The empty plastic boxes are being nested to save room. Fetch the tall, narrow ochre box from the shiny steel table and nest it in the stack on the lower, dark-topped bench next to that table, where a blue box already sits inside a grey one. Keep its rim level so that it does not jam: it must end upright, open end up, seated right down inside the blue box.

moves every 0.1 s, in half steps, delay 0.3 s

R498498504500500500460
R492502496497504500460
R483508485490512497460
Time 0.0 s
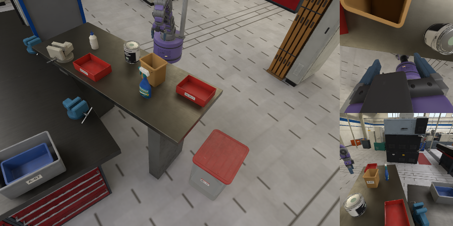C550 R493743658500600499404500528094e502685715

R472516474483520495466
R461522464479524496500
R456526461476528496500
R453524458473528498500
R455524459474528500500
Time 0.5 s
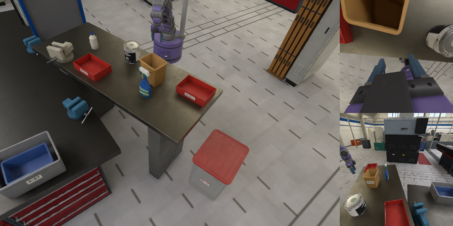C550 R489746654501600491408505538061e500685715

R456522461474528500500
R455524459473530501500
R455522459473530504500
R460518466477526503500
R467516475481520502500
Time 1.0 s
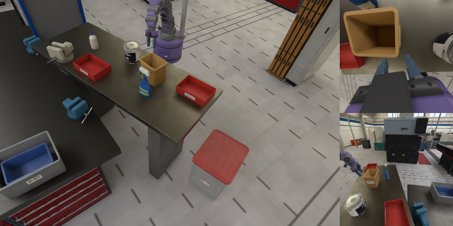C550 R477754642498595470420516558050e495688717

R478508485487512503500
R492500496494506502500
hold
R500498503
hold
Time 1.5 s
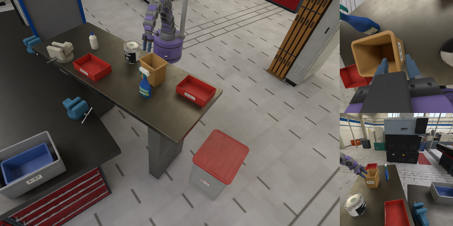C550 R468758634489589456431525568050e494691717

hold
hold
R499496506
hold
R499496506
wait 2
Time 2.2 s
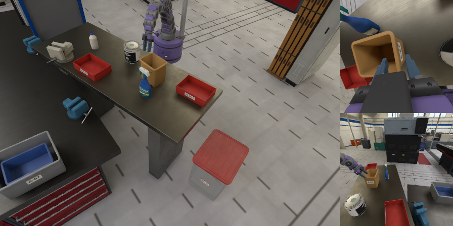C550 R468758634489589456432525569050e494691717

R498518491
R494542479500498500500
R491560469
R491564466498498501500
R493556472
R495546481
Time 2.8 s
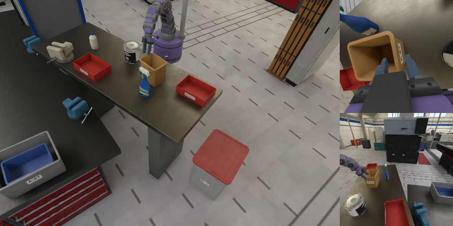C550 R467764631489590457431525568050e493693714

R495534484
R496524488
R498512494
hold
hold
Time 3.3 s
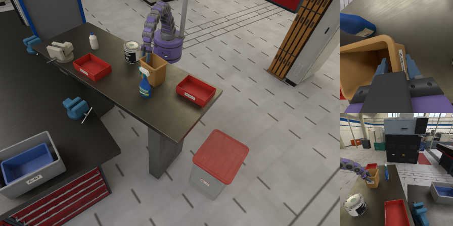C550 R466778624489589456431524568050e490703706

R499496506499500498460
R500496503499500498460
R500496503500500500460
R500496503500500500460
hold
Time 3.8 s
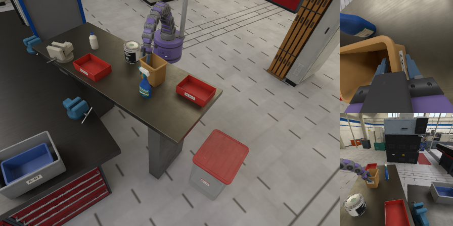C550 R465780623489589456431525568045e490704705

hold
hold
hold
hold
hold
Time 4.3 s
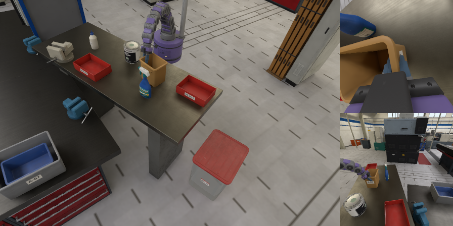C550 R465779623489589456431525568020e490704705

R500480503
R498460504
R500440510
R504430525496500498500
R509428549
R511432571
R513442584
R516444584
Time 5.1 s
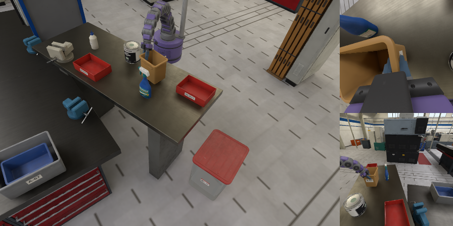C550 R466770626489590457430524568020e491699708

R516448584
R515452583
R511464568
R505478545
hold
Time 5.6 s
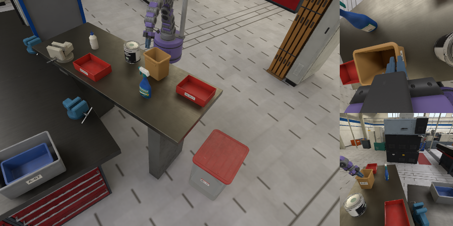C550 R470755646489589455430525567003e497685728

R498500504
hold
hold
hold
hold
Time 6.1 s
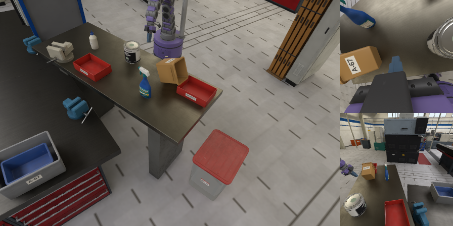C550 R471750656489589456430525567000e499680737

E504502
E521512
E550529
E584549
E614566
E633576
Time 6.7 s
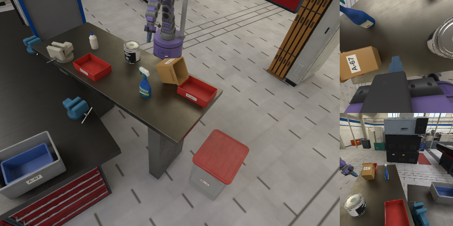C550 R471750656489589456430525567000e499680737

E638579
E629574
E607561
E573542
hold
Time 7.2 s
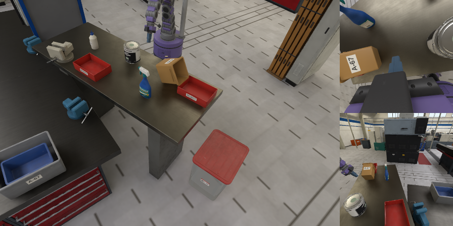C550 R471750656489589456430525567000e499680737

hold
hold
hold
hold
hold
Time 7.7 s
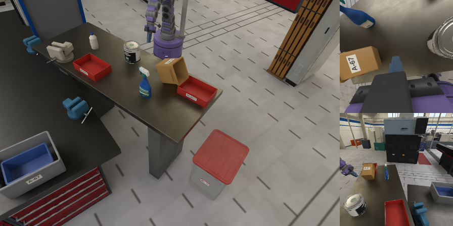C550 R471750656489589456430525567000e499680737

hold
R503492505504496508540
R506486506509494516540
R510482508513490523540
R510480508518488529538
R510476508519488532500
R510476508519488532500
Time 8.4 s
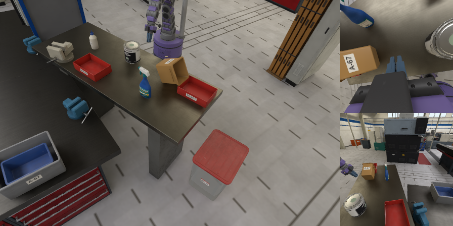C550 R472749656485590459428519566012e502680736

R512476508519486532500
R510474508519486532500
R509476510520488530500
R510476508518488529500
R510474508517486531500
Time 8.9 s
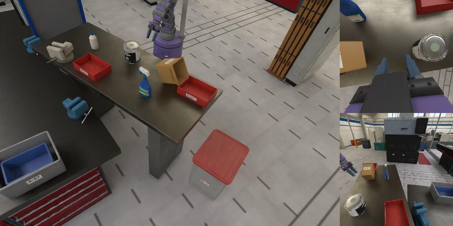C550 R475744657464589471420486558050e516681731

R508474507519488532500
R508472507519488532500
R509474505520488530500
R508472507518488529500
R508472507518486529500
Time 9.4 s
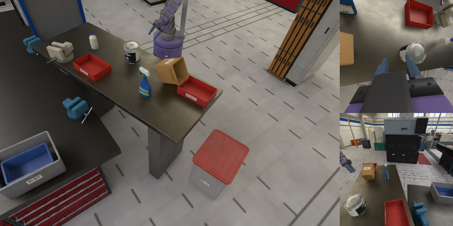C550 R478737659442579481422454543050e529685727

R506478506515490526500
R504484506511492518500
R501490504507496511500
hold
hold
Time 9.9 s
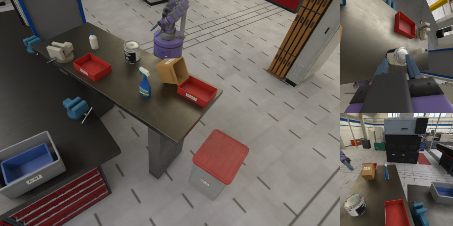C550 R481731659425564485435429525050e539691726

hold
hold
hold
hold
R496496505
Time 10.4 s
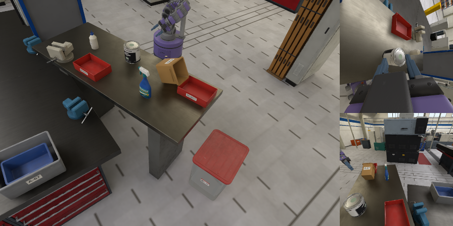C550 R482730659422561486438425521050e541692726

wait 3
B500502499
B501507497
B503515495
B504523492
B506531489
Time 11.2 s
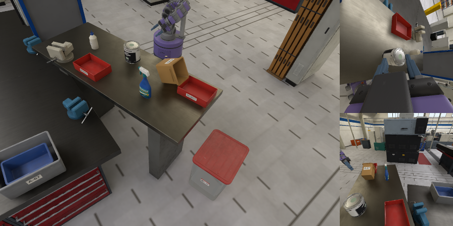C550 R481730659422561486438425521050e541692726

B507537486
B509544484
B510549482
B511555480
B512559478
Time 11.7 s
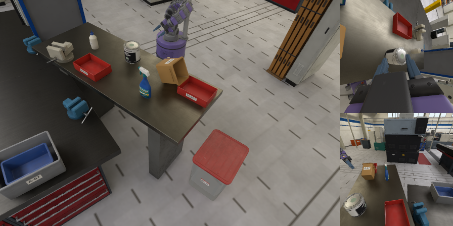C550 R488730655422561488438425524050e551693718

B513564476
B513566475
B514568475
B515571474
B515571474
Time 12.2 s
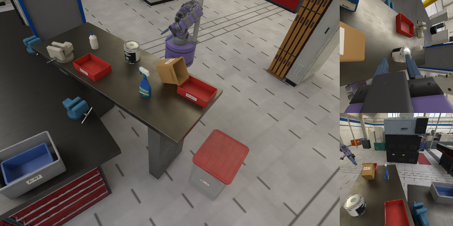C550 R504730642421561494440425528050e572692701

B514570474
B514568475
B514567475
B513563477
B512560478
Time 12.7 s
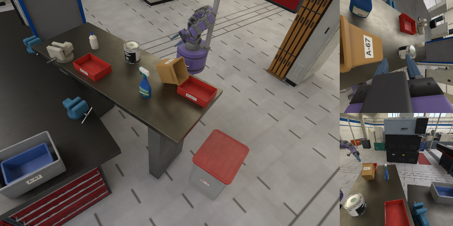C550 R523730625421561502443425534050e595692678

B511554480
B510549481
B508543484
B507537486
B506529489
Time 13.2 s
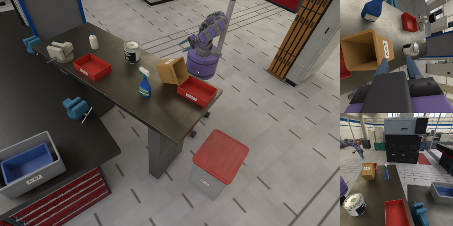C550 R538730608421561509447425538050e614692655

B504522492
B503515495
hold
hold
hold
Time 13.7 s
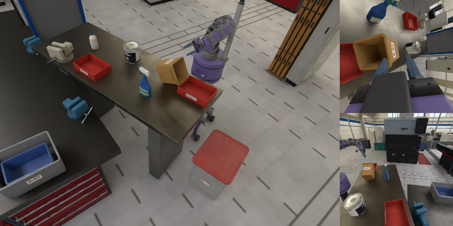C550 R545730599422561513449425541050e623692642

hold
hold
hold
hold
hold
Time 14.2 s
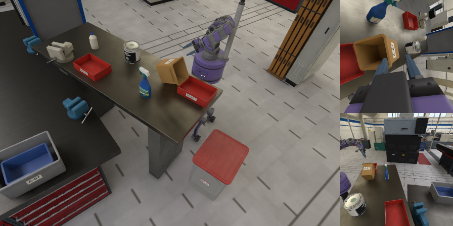C550 R545730599422561513449425541050e624692641

hold
hold
R494516504
R486536506
R480554506500498500500
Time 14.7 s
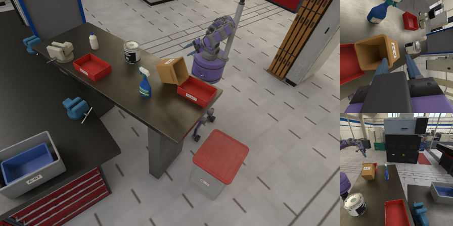C550 R546730598422561513449425541050e625692640

R478560505
R480556506
R486542504
R492520504
R498504504
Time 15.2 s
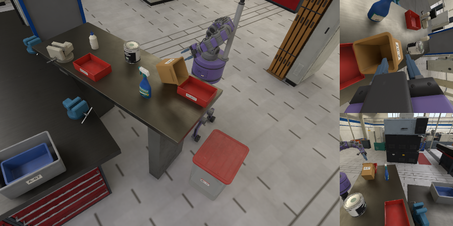C550 R541743599422561513448425541050e624696639

hold
hold
R482512506
R462526511
R444540513500498498500
R436546514
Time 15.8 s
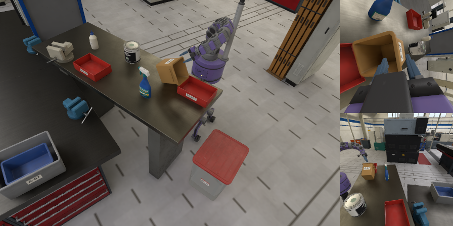C550 R540747599421561513448425541050e624699637

R438546514
R446538511
R460528509
R472518509
R486506506
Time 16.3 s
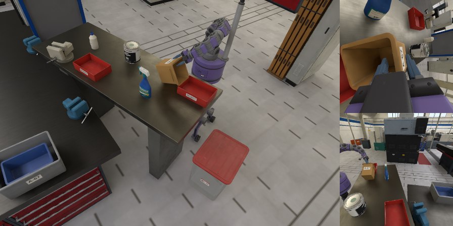C550 R526758601422561512447425540050e614703635

hold
hold
R500498504498500500460
R498498504498500500460
R500496504500500500460
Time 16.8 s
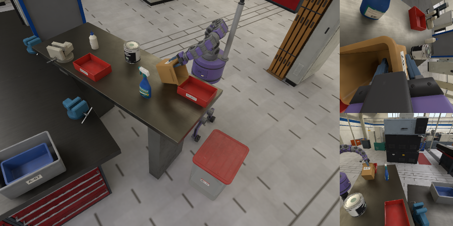C550 R520763602422561512447425540050e610706634

R500496504500500500460
hold
hold
hold
hold
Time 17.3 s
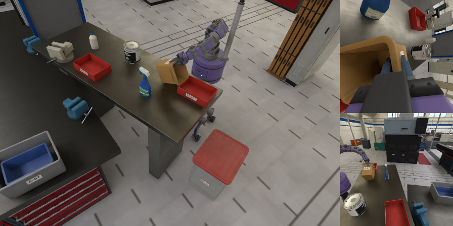C550 R520763602422561512448425541024e610706634

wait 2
R488490510492500488500
R473476523488500480500
R459458535481500474500
R455444541479500473500
R455444541477500473500
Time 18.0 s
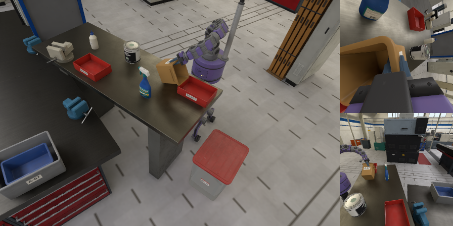C550 R519762603422562511447426541020e609705635

R455454539477500473500
R457466537477502473500
R459472533477502473500
R465478531477500473500
R469488529477500473500
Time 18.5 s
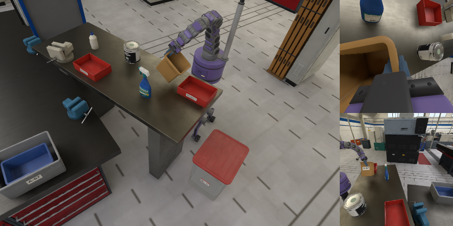C550 R508751611440580497431450553018e588687652

R473494527477500473500
R477498523477502471500
R482502516477502471500
R486502514477500471500
R492504510475500471500
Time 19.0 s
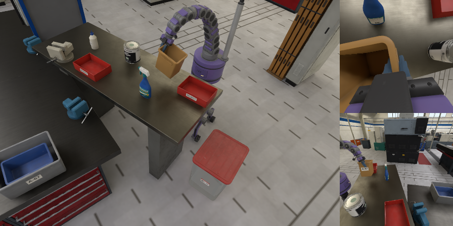C550 R498747619463591480422481560018e568684668

R496510510475502471500
R498508504479502477500
R502504504486500480500
R506498502492500488500
hold
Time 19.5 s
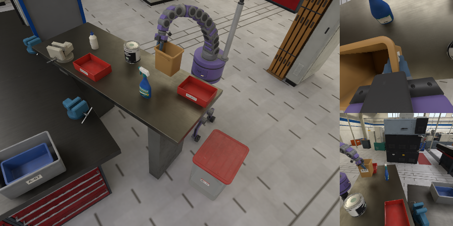C550 R494750622486591461422514561019e552689679

hold
R506492502498500496500
hold
B499502499
R506492502498500496500 B498505498
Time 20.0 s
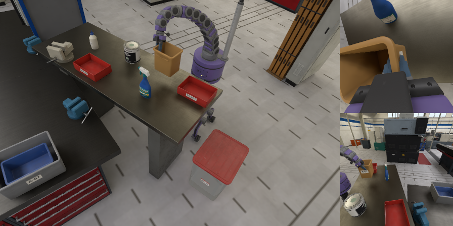C550 R493751623493589456423524560020e548692681

B496509496
B494512494
R510492498 B492516492
B491519490
B489522488
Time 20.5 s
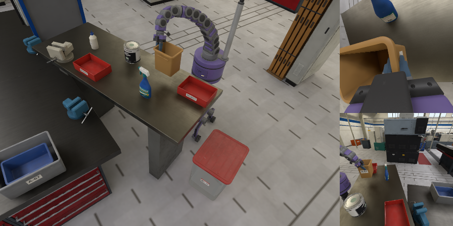C550 R494751624494589455424525560020e549692681

B488525487
B486529486
B485532484
B483535482
B482538480
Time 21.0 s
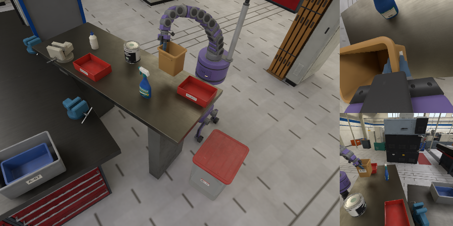C550 R503751626492589456427525563020e560692682

B480541479
B479544478
B478547476
B477549475
B475552474
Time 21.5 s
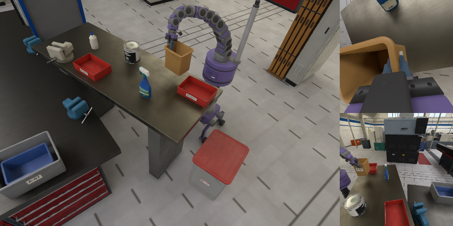C550 R518751631489589456431525568020e579692682

B475554473
B474557471
B473559470
B472560469
B471561469
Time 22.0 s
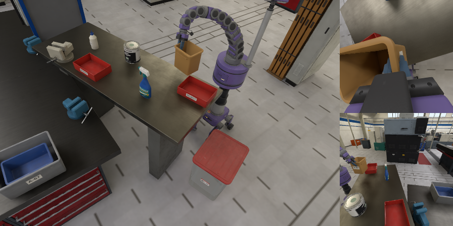C550 R539751635485589457438525574020e605692680

B470564468
B470565467
B470567466
B469568466
B468568465
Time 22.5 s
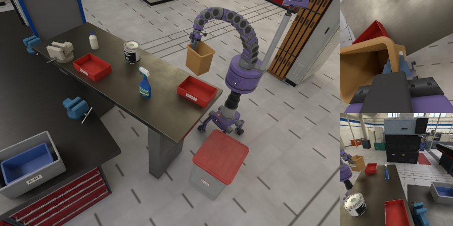C550 R566751637480589459447525581020e636692675

B468569465
B469569465
B468569465
B467571464
B468571464
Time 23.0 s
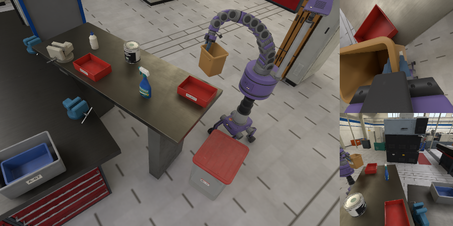C550 R595751637475589462458525587020e670692665

B469569465
B468570465
B468568465
B469568466
B470566467
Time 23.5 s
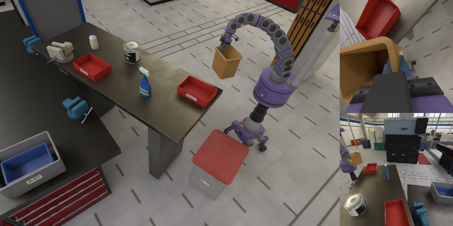C550 R625751632471589466470525592020e702692650

B470565467
B470564467
B471563468
B471562469
B472561469
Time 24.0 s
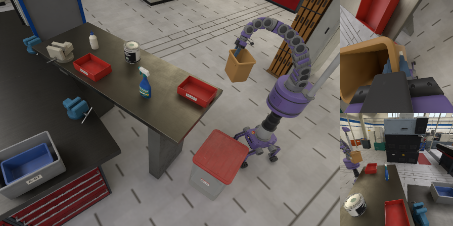C550 R653751623466589470482525595020e732693631

B473558470
B474555472
B475553473
B476552474
B478548476
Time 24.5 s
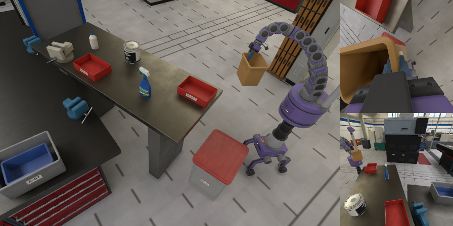C550 R678751612463589474493525597020e757693611

B478546477
B479543478
B481540479
B483537481
B484535482
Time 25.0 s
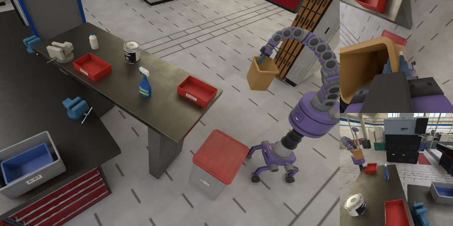C550 R696751601461589478502525597020e775693593

B485531484
B486528486
B488525488
B490521489
B491518490
